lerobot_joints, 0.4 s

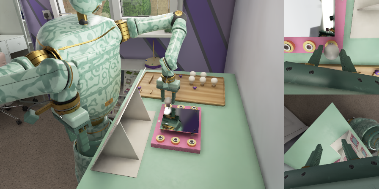R joints 141 77 -116 120 -117 120 100, 395 -372 282, 0 0 -100, -99 17 0, 53. L joints 111 44 -127 125 -121 72 -24, 388 196 73, 0 -1 -100, -100 -9 1, 46. Torso joints 276. Base. Camera 799 -617 700, -49 69 -54, 84 54 -7
{"right_j1.pos": 140.8, "right_j2.pos": 77.3, "right_j3.pos": -116.5, "right_j4.pos": 119.9, "right_j5.pos": -117.0, "right_j6.pos": 120.3, "right_j7.pos": 100.4, "right_grip.pos": 48, "left_j1.pos": 111.1, "left_j2.pos": 44.1, "left_j3.pos": -126.9, "left_j4.pos": 125.3, "left_j5.pos": -120.5, "left_j6.pos": 71.9, "left_j7.pos": -23.8, "left_grip.pos": 42, "t1.pos": 275.8, "forward.pos": 0.0, "left.pos": 0.0, "turn_left.pos": 0.0}

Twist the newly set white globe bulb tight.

{"right_j1.pos": 140.8, "right_j2.pos": 77.3, "right_j3.pos": -116.5, "right_j4.pos": 119.9, "right_j5.pos": -117.0, "right_j6.pos": 120.3, "right_j7.pos": 100.3, "right_grip.pos": 48, "left_j1.pos": 110.5, "left_j2.pos": 44.4, "left_j3.pos": -126.0, "left_j4.pos": 125.5, "left_j5.pos": -121.1, "left_j6.pos": 72.3, "left_j7.pos": -20.1, "left_grip.pos": 48, "t1.pos": 275.8, "forward.pos": 0.0, "left.pos": 0.0, "turn_left.pos": 0.0}
